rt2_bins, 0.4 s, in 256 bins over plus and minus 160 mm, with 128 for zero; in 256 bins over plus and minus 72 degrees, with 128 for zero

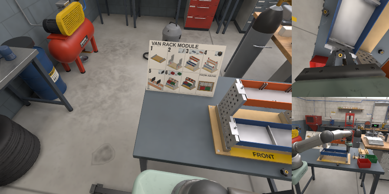R 336 -518 138, 0 0 -100, 89 46 0, 30. Base. Camera 7 161 682, 62 9 -78, 14 -99 0

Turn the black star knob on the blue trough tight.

0 128 128 128 128 128 43 255 128 128 128
